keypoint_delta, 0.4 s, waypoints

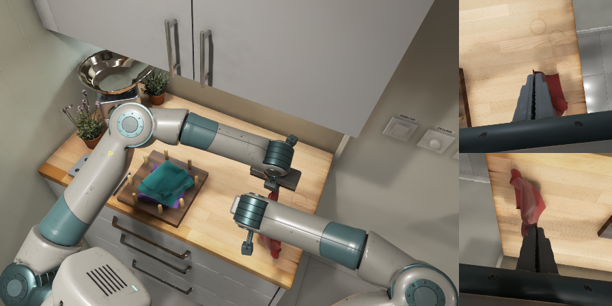R 150 886 456, 23 88 43, -91 3 42, 3. L 191 885 551, 15 95 28, 91 -3 -41, 2. Base. Camera 1092, 5 79 61, 100 -6 0

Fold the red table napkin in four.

R497503502502503494493503498 L497505503504499497496500500 B500500500
